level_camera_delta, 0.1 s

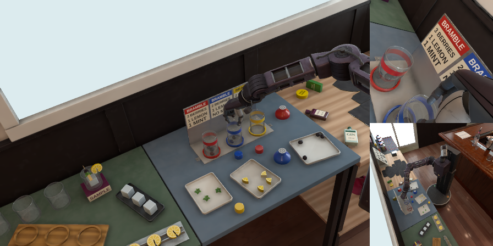R 56 862 993, 0 100 0, -85 0 52, 15, tips 13 20 105, 13 58 105, 5 37 62, -8 34 55, -18 33 49. Base. Camera 966, -9 64 76, 99 14 0

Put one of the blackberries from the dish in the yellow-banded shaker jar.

R500500500500500500501t500500500i500500500m500500501r500500501l500500501 B500500500
